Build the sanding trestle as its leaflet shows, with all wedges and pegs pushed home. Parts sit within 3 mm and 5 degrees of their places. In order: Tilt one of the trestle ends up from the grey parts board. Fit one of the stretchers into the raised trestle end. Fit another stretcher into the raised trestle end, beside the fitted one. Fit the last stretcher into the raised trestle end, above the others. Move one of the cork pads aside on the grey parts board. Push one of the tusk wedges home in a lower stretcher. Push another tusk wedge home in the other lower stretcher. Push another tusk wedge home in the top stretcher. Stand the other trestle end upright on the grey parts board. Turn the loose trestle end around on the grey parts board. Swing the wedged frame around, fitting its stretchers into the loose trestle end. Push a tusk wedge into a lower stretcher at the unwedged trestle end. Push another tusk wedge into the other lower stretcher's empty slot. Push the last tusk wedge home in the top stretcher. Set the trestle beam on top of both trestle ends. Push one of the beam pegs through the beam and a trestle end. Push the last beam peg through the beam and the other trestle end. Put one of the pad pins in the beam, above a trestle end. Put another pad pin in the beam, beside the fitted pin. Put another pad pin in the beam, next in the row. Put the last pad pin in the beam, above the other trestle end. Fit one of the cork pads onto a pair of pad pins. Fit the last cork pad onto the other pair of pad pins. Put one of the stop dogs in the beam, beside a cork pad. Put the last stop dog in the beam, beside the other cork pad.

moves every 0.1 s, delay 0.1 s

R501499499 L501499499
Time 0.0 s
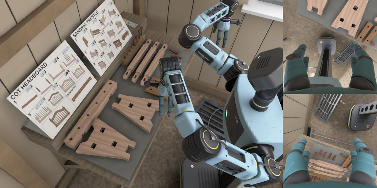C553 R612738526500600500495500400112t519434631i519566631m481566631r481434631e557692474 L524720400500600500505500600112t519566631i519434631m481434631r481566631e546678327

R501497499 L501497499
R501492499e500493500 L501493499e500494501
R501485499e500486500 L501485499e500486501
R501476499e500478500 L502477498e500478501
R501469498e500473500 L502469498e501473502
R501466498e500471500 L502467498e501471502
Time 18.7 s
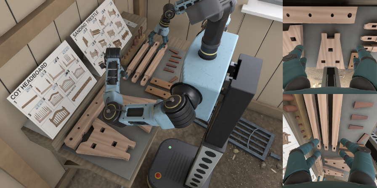C553 R521756531473596490589521459052t519466631i519534631m481534631r481466631e605670529 L466758451500600500543500591112t519572628i519428628m481428628r481572628e474713376

R501556499500499500500 L500556499
R501557498 L500557499
R501554498 L501555498
R501540497 L501540498501499501500
R501523498 L501524498
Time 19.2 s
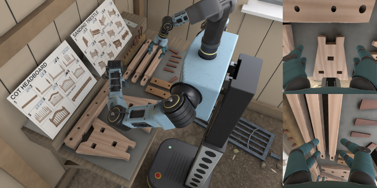C553 R521777531473596489589520459052t519466631i519534631m481534631r481466631e603687530 L466779451500600499542501591112t519572628i519428628m481428628r481572628e479720376

R501509498
hold
L500500499500500500500
hold
hold
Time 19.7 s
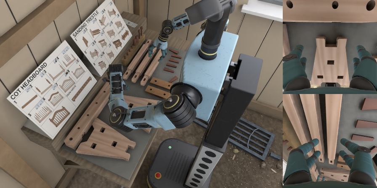C553 R522779531473596489589521459052t519466631i519534631m481534631r481466631e603688530 L466782451500600500542500591112t519572628i519428628m481428628r481572628e480720376

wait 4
L500499499
hold
hold
R501510500500501501500 L500510501
R502521500 L499520503e504502508
R502529500 L499528503e506503509
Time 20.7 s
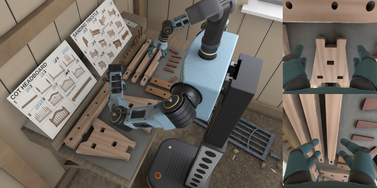C553 R522780531473596489589521459052t519466631i519534631m481534631r481466631e603689530 L466783452500600500542500591112t519572628i519428628m481428628r481572628e480720377

R501530500 L500530503501501500500
R501530499 L500530501
R500528499 L500528499
R501520498 L501521498
hold
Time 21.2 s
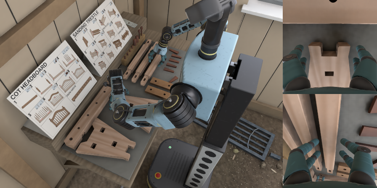C553 R522793531472595489589521459052t519466631i519534631m481534631r481466631e601699528 L466795453501600500543500590112t519572628i519428628m481428628r481572628e483723380

R501504499
R500501499
hold
hold
Lt500496502i500503502m500504502r500495503
hold
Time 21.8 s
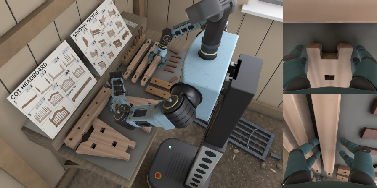C553 R522794531472596489589521459052t519466631i519534631m481534631r481466631e601700528 L466796453500600500543500590112t519571628i519429628m481429628r481571628e484723380

Lt500496502i500504502m500503502r500494502
Lt500497502i500504502m500503502r500494501
Lt500497502i500504502m500503502r500495501
Lt500497501m500504501r500494500
Ri500500499 Lt500496501i500507501m500499500r500499501
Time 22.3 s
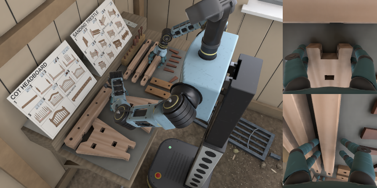C553 R522794531472596490589521459052t519466631i519534631m481534631r481466631e601700528 L466796453500600500543500590112t519566631i519434631m481433630r481564631e484723380

Lt500495500m500499500
Lt500496500r500500501
Lt500496500i500499500
Ri500500501 Lt500496500r500499500
Lt500496500
Lt500496500
Lt500494501i500512503m500513504r500488503
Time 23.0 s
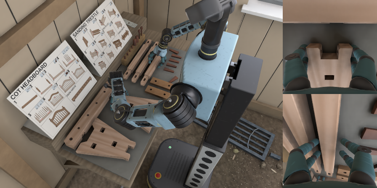C553 R522794531472596490589521459052t519466631i519534631m481534631r481466631e601700528 L466796453500600500543500590104t519557631i519437631m481432630r481564631e484723380

Lt500480502i500534504m500536507r500465505
Lt500466500i500554498m500557502r500445499
L501497499501500502500t500463499i500557495m500560499r500440496
L502485500504502507500t500464498
L504470501507504514500t500464498
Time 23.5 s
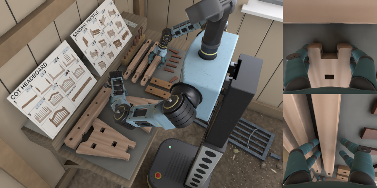C553 R522794531472596489589521459052t519466631i519534631m481534631r481466631e601700528 L466795453499600500543500590094t518554632i519443633m481439632r481559632e483723380

L507457503511507519500
L508453505512510521500e487494475
L510454508513512521500e487492479
L510456510513515520500
Ri500500499 L511459512513517519500
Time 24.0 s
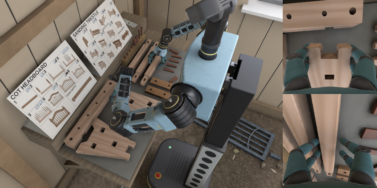C553 R522794531472596489589521459052t519466631i519534631m481534631r481466631e601700528 L468780455477596514551500586094t518554632i519443633m481439632r481559632e480722372

L511461513513518517500
L511464513514519516500
L511466512514519515500
Ri500501501 L511469511515520514500m500555498e492492483
L510471510515520513500
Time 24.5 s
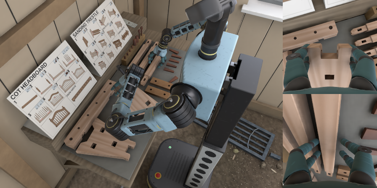C553 R522794531472595489589521459052t519466631i519534631m481534631r481466631e601700528 L472765462462584539572500570094t518554632i519444633m481439632r481559632e476719365

L508472508516520512500
L506474506516520511500
L504476504516521510500
L503477501517521509500
L501479497517521508500
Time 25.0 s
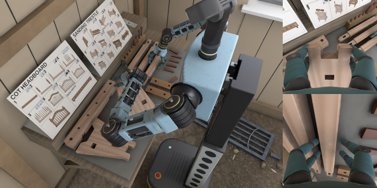C553 R522794531472596489589521459052t519466631i519534631m481534631r481466631e601700528 L475754465465569563588500548094t518554632i519444633m481439632r481559632e473716356

L499480492518521507500e498487457
L498482485518521506500e499484452
L496483479519522505500e502480448
Ri500501500 L494485471519522504500e505478445
L492487465519522503500e508475445
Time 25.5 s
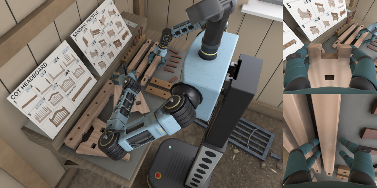C553 R522794531472596489589521459052t519466631i519534631m481534631r481466631e601700528 L474747461481551584597500523094t518554632i519444633m481439632r481559632e473710339

L491489459520521502500m500554499e510471447
L490490455521520501500
L489492451521520500500
L488493449522519499500
L488496449522518498500
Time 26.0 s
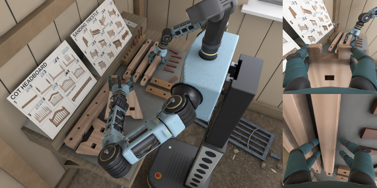C553 R522794531472595490589521459052t519466631i519534631m481534631r481466631e601700528 L473742446501530595600500498094t518554632i519444633m481439632r481559632e476701324

L488498450523517497500
L489501451523517496500
Ri500501499 L490504454521515495500
L493505465516512496500
L496505479i500556494m500558498
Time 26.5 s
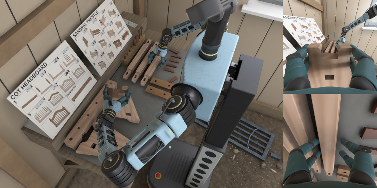C553 R522794531472595490589521459053t519466631i519534631m481534631r481466631e601701528 L469740428523503597597500477094t518554632i519444633m481439632r481558632e481696315

Ri500500501 L499504490505504498500
Ri500499501
hold
hold
hold
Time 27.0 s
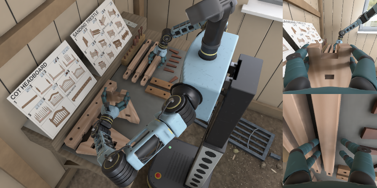C553 R522794531472596490589521459052t519466631i519534631m481534631r481466631e601700528 L468740424527496596596501473094t518553632i519444633m481439632r481558632e481698315

hold
L502505503498501500500
L503506507496501501500
L503506507
hold
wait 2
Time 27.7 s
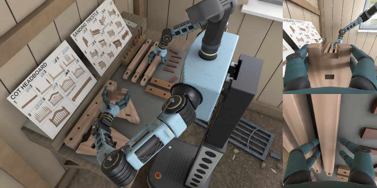C553 R522794531472596490589521459052t519466631i519534631m481534631r481466631e601701528 L469740426527499596596501473094t519553632i519444633m481439632r481558632e481697316

hold
Rt500505500i500495500m500495500r500505500
hold
Rt500505500i500495500m500495500r500505500
Rt500505500i500495500m500494500r500506500
Rt500505500i500494500m500494500r500506500
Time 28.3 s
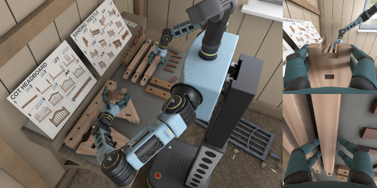C553 R522794531472595490589521459042t519471631i519529631m481529631r481470631e601701528 L469740426527499596596501473094t519553632i519444633m481439632r481558632e481697316

Rt500505500i500494500m500494500r500500499
Rt500505500i500494499m500494499
Rt500499500i500499500m500494500
Rt500506498i500490497m500490497r500510498
Rt500519493i500472488m500473488r500529490
Rt500530486i500458476m500460476r500543478
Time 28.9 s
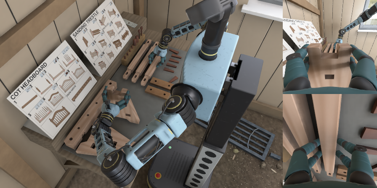C553 R522794531472596490589521459033t519475631i519524631m481522631r481473631e601701528 L469740426527499596596501473094t519553632i519444633m481439632r481558632e481697316

Rt500532485i500455472m500456472r500546474
R501496500
R501482500m500456471r500543475
R500466499
R497453494
